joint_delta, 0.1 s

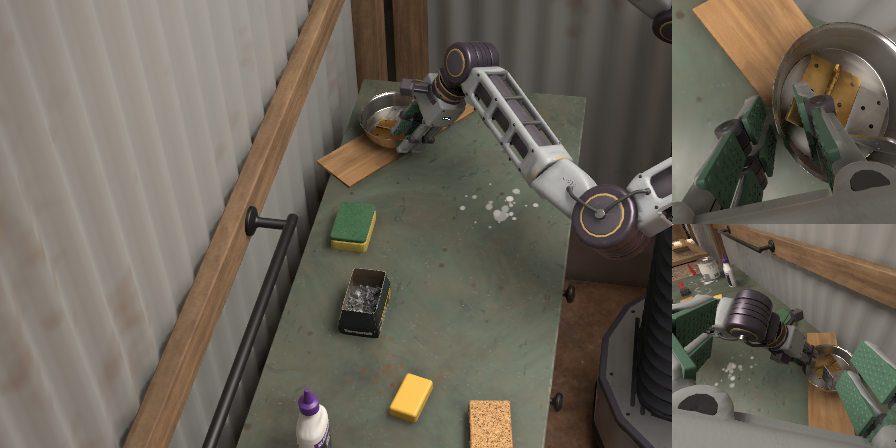R joints 26 19 -5 125 -113 80 3, 564 -92 315, 48 81 -34, 73 -58 -36, 112. L joints 52 22 -56 88 -149 80 83, 704 54 45, 52 -6 -85, 44 -83 33, 29. Torso joints 355. Camera 364 1656 1434, 21 -68 -70, -97 -23 -8

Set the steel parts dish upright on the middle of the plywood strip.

L500504502510502506502500
